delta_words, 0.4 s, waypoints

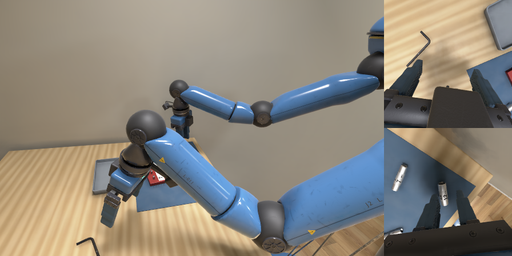R -2 426 801, 13 98 12, 48 -17 86, 33. L -138 392 377, -29 96 7, 30 3 95, 94. Camera 470, 3 42 91, 100 -8 0

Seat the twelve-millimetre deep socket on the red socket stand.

R left 5 down 25 near 5 tipnear 3 ccw 5 tipright 5 L right 0
